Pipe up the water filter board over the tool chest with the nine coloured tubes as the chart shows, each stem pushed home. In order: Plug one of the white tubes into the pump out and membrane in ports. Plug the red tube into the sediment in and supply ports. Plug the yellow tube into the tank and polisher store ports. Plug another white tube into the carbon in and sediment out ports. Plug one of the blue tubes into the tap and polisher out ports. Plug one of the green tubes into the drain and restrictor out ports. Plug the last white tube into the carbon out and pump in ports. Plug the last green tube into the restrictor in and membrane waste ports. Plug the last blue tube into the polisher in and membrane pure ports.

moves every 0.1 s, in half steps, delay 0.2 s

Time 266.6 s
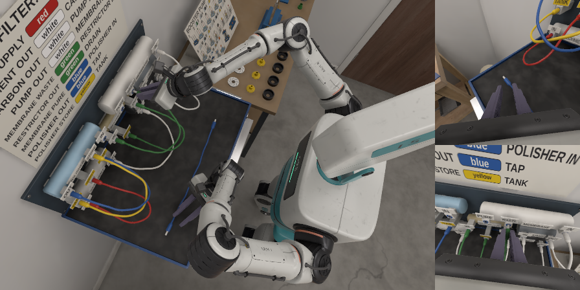C566 R460700378434570526536500593012e569649400 L494745285443570458440500580028e515649258

hold
hold
hold
R500500500
R508500497
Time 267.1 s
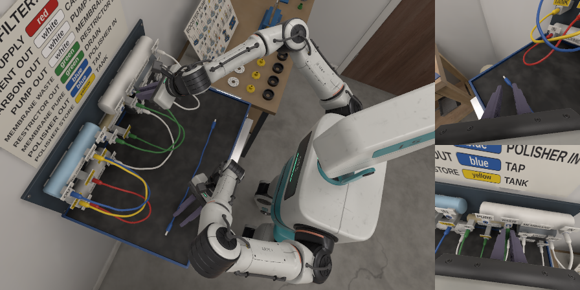C566 R460701378434571526536500593012e568650399 L494745285443570458440500580028e515649258

R508502497
R504504500
R497504503
R490502504
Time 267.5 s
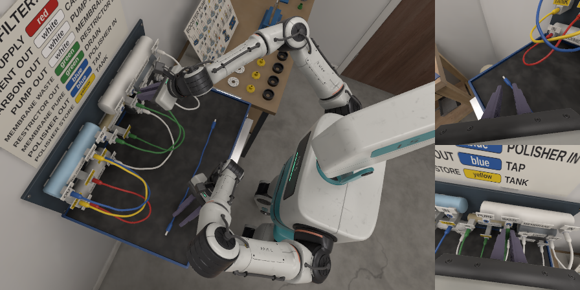C566 R461701377434570526536500593012e569649400 L494745285443570458440500580028e515649258

R488500504
R490500502
R495498502500500500500
hold
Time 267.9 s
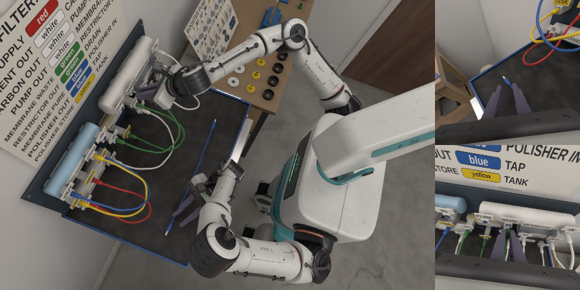C566 R460701378434571525536500593012e568650400 L494745285443570458440500580028e515649258

hold
R484500508500500504500
R472500516502500505500
R458498524503500508500
